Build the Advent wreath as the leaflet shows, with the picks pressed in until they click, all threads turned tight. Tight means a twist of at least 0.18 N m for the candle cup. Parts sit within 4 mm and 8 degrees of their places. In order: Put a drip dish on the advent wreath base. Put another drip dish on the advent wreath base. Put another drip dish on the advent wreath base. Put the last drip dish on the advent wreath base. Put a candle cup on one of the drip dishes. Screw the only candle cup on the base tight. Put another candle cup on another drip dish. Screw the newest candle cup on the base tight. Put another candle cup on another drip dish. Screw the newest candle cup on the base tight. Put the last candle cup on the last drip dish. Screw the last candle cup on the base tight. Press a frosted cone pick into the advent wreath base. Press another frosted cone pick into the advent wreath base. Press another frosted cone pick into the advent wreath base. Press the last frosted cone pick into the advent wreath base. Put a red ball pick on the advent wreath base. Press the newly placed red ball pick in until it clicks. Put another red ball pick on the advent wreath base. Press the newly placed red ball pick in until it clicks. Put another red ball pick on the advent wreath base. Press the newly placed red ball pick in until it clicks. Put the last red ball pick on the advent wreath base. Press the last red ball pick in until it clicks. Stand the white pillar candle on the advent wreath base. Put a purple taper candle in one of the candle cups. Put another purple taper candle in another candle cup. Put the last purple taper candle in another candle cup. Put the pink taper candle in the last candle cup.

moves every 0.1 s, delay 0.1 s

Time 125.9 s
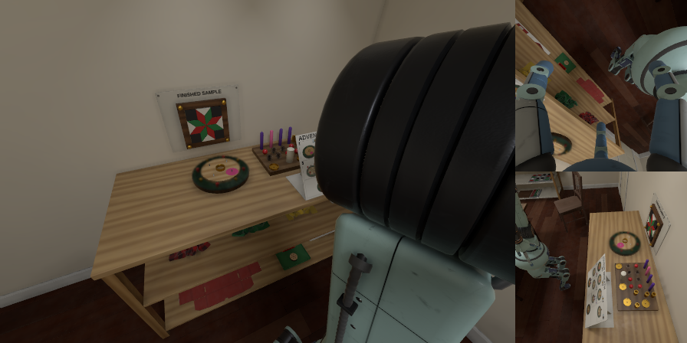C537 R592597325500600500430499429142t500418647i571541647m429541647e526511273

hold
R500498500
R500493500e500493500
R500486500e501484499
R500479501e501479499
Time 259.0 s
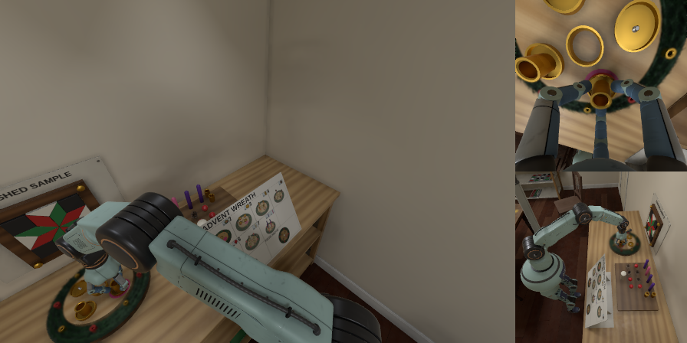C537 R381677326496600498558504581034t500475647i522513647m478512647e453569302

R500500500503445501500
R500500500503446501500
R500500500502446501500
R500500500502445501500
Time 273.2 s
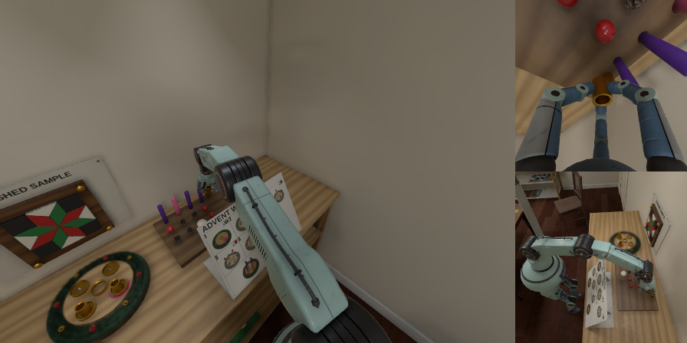C537 R439662435488596524417477550023t500481646i517510646m483510646e488578348

R477467472499486499500i479489488m520489489
R470486464500484499500
R464499458500482499500
R461505453499481499500
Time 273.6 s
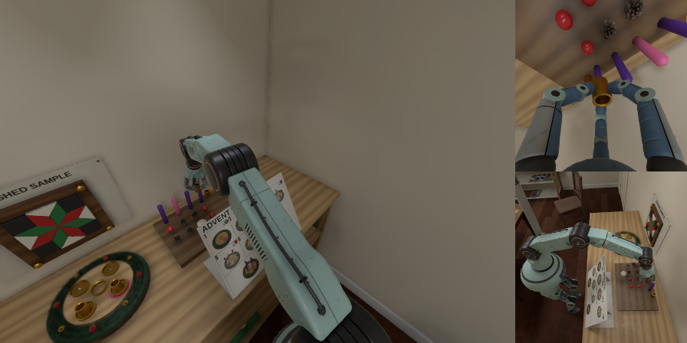C537 R426651419483597520406478527023t500481646i517510646m483509646e484563339

R459508451499481499500
R459507451499480499500
R459507451499480499500
R459507452499480499500
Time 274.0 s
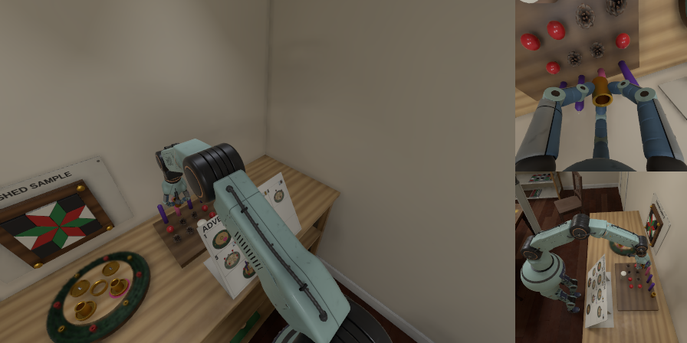C537 R409654397480597514402480499023t500481646i517510646m483509646e477560330

R459508451499480499500
R460508452499481499500
R460508452498481500500
R459508452498480500500
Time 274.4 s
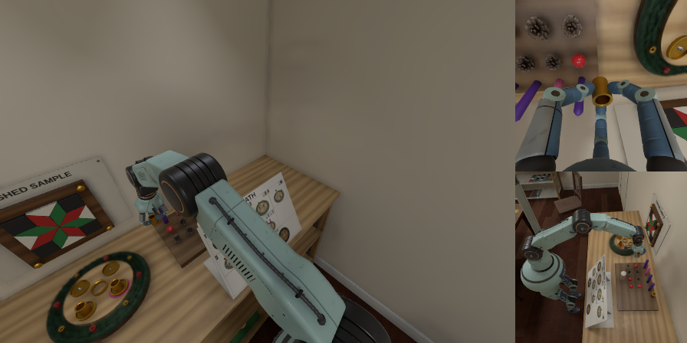C537 R393657378479598507405482474023t500481646i517510646m483509646e470562324

R459508452499480500500
R460509452500481500500
R461510453500482500500
R463512456499484500500
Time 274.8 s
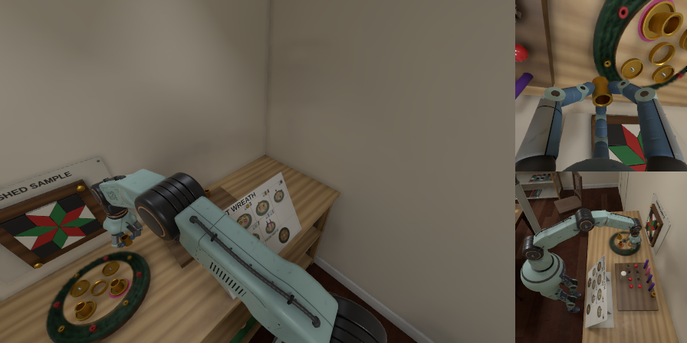C537 R375661357479598500417482448023t500481646i517510646m483509646e461569317

R470515465499489500500
R478517475500495501500
R489518486500498501500t500515492m520491489
R497517496
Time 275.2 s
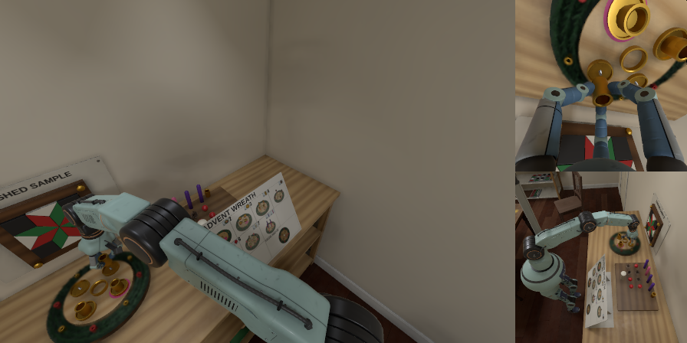C537 R364668343479598497425482437023t500481646i517510646m483509646e453580310

R500510500
R500504501
hold
hold
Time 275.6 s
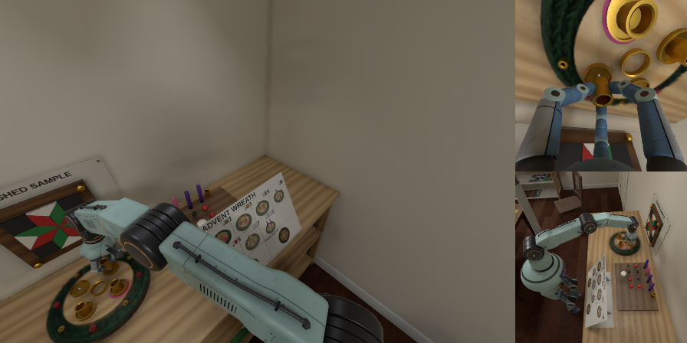C537 R363672343479598496425481436022t500481645i517510646m483510646e452584310

hold
R501501500499500500500
R501503500498500500500
R501504500498500500500
R500503501
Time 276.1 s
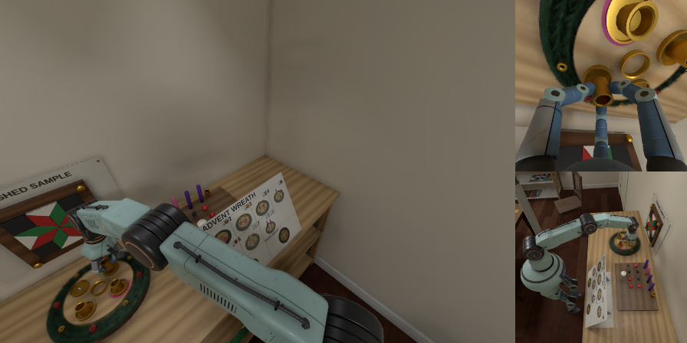C537 R364673342479598494425480437022t500481645i517510646m483510646e452585311

R500502501499500500500
hold
R500502500
hold
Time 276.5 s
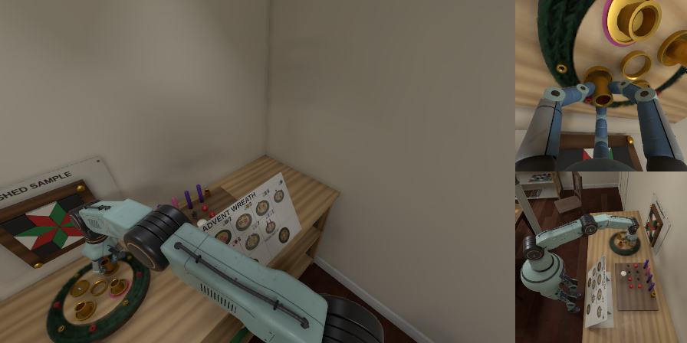C537 R364674343479597493425479437022t500481645i517510646m483510646e452586311

R500502500
R500501500
R500502500
Rt500515493i478489487
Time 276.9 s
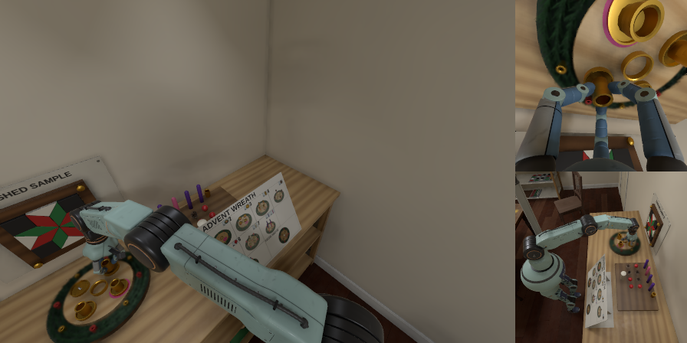C537 R364675343479597493425479437022t500481645i517510646m483510646e452587311

R500502500
R500503500
R500504500
R500504500
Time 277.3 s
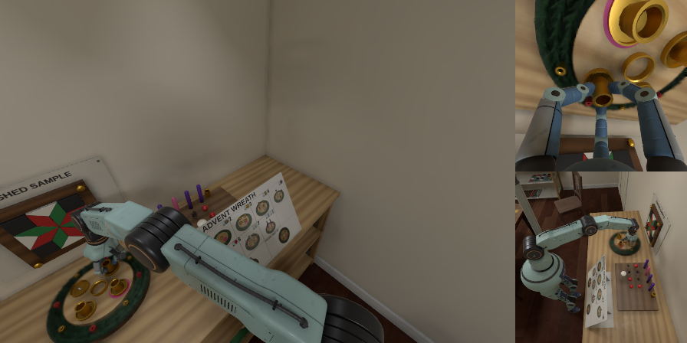C537 R364676343479597493425479437022t500481645i517510646m483510646e452588311

R500500500
hold
R500500499
hold
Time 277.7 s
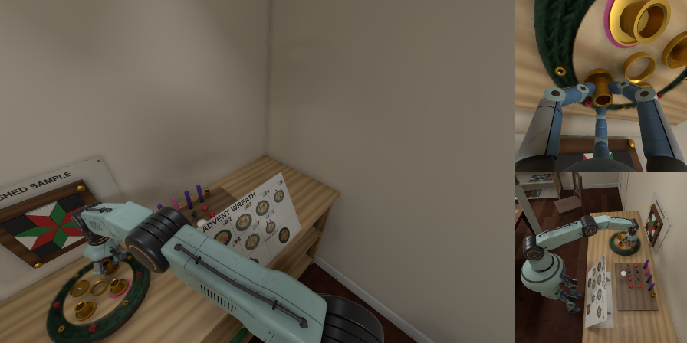C537 R364676343479597493425479437022t500481645i517510646m483510646e452588311

hold
hold
R501500499497514499500
R501500499494529498500t501513494i481490489m518492491
R500500499491540497500t501511495i482490490m516493492
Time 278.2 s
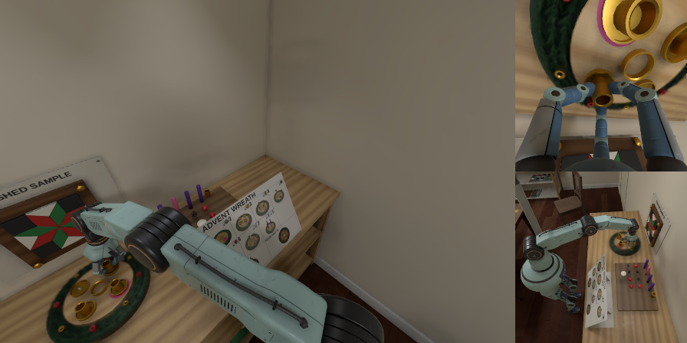C537 R364676343479598494413478455023t500481645i517510646m483510646e452587311

R500500499489546497500t501510495i483491490m515494493
R500500499488550497500t501510496i483492491m513494494
R500500499488551497500i483493491m512494495
R500500499488551497500t501509496m510493496
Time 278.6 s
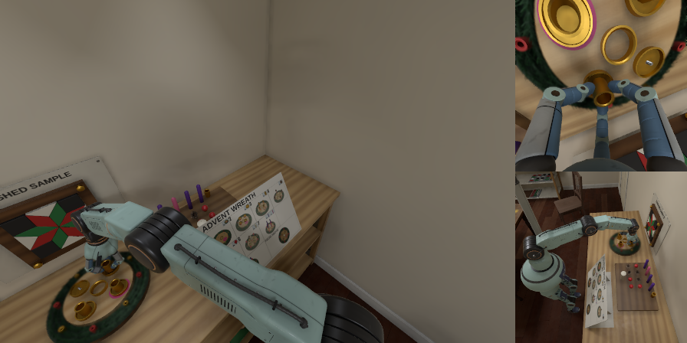C537 R364676343479598494403480517023t500481645i519509647m485511645e451588311

R499500499488551497500t501509496i482494491m509493496
R499499499488551497500t501509496
R499499499488551497500t501509496m509494497
R499500499488551497500t501509496m509495497
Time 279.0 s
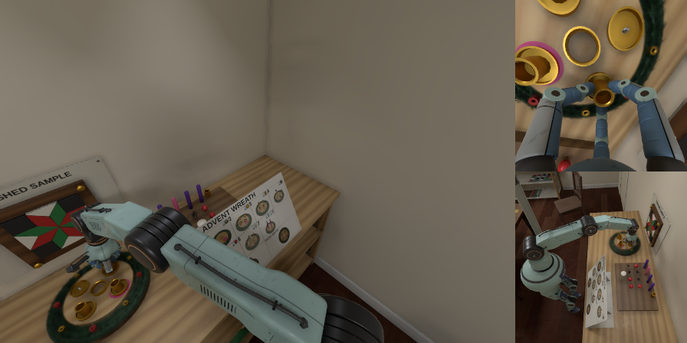C537 R364676343479598494442493581023t500481646i519510647m484510645e451588311

R499500500488550497500t501509496
R499500500489550497500
R499500500489551497500
R499500500489550497500
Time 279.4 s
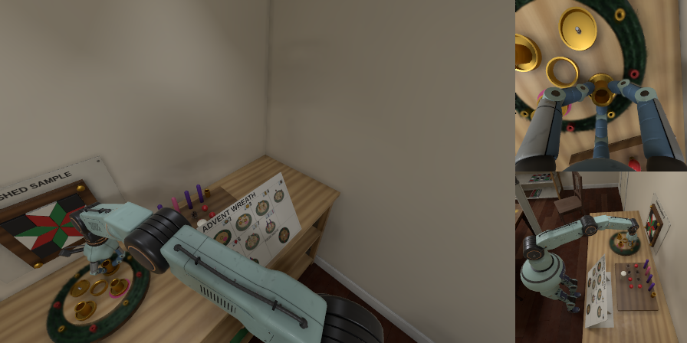C537 R364676343480598494523511597023t500481646i518509646m484510645e451588311

R499500501488551498500
R499501501488551498500
R499501501488551497500
R500501501489550497500
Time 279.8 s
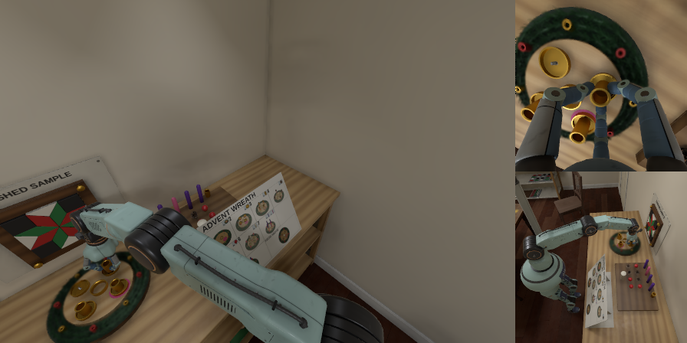C537 R363676343479598493583521551023t500480646i516510645m482510646e451589311

R500501500489551497500
R500501500489550497500t501509495i486495493
R500501500489547497500
R500501500493529499500
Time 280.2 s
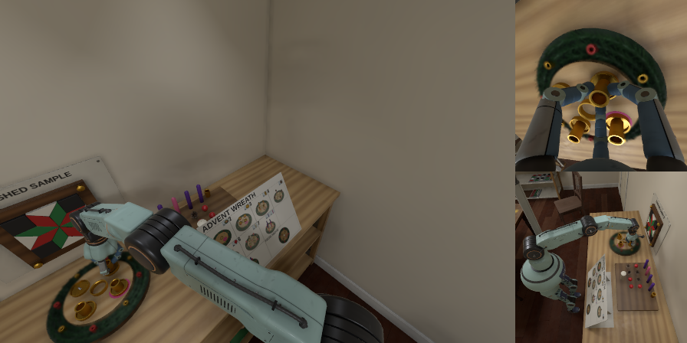C537 R363676343479598494596519478023t500480646i515510644m481510647e451589311

R500501500497511500500t501510496i487494495m513495494
hold
hold
R500501500501497500500t501507497i491495497m510496496
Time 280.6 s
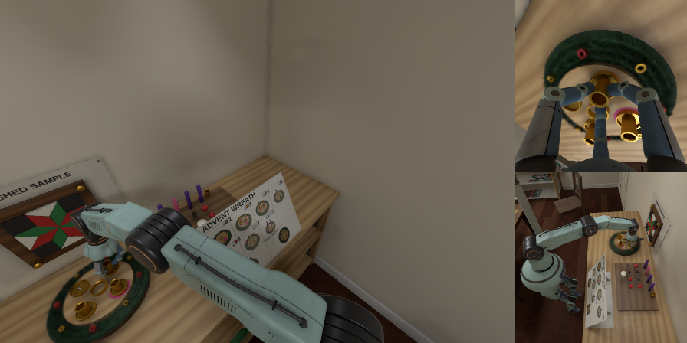C537 R363676343479598493593518468023t500480646i515510644m481510647e451589311

R500501500501495500500t500502499i497498499m504499499
R500501500502491501500t500499500i501500500m499501500
R499501500503484502500t500497500i503501500m498502500
R499501499506468502500
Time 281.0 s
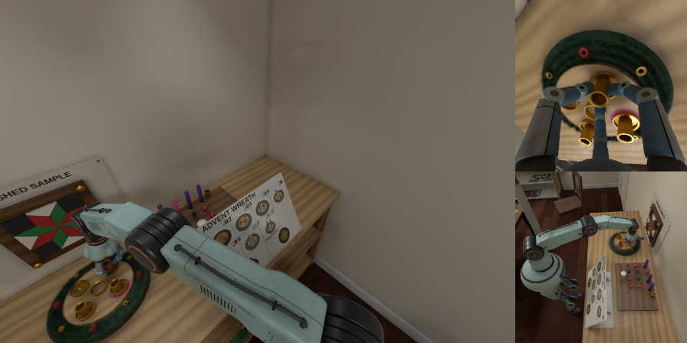C537 R363676343479598494597520483027t500478646i516511644m479510647e451588311

R499501500510454503500
R500500500512448504500m499501500
R500499500512447504500
R500500500512447503500t500499500i501500501m498501499
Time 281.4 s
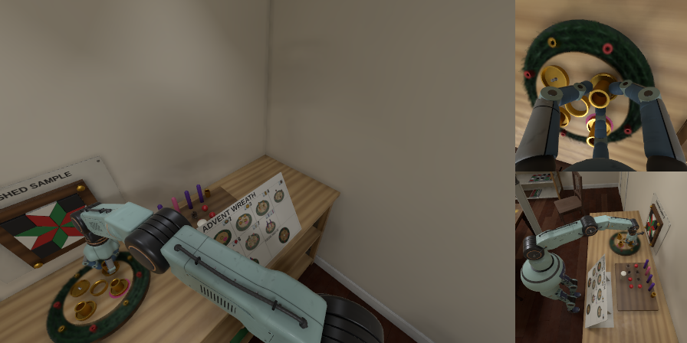C537 R363677343479598494581521555030t500477646i518511644m478511647e451588311

R500500500512447503500t500498500i502501501m499501499
R500500500511446503500
R500500500511446503500i502501501
R500500500511448504500
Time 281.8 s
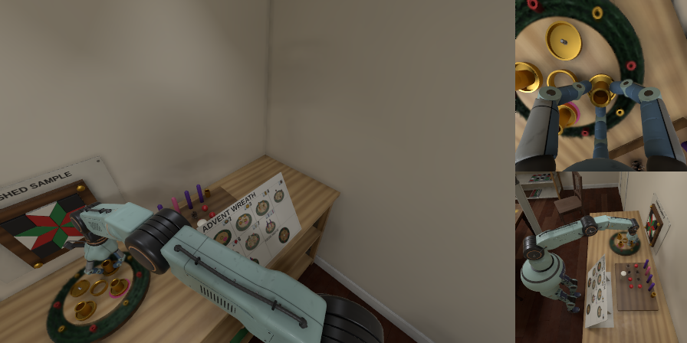C537 R363677343480598493515510598033t500475646i520512645m477512646e451589311

R500500500512447504500i502500501
R501500500512446504500
R500500499512447503500i501500501
R500500500512447503500
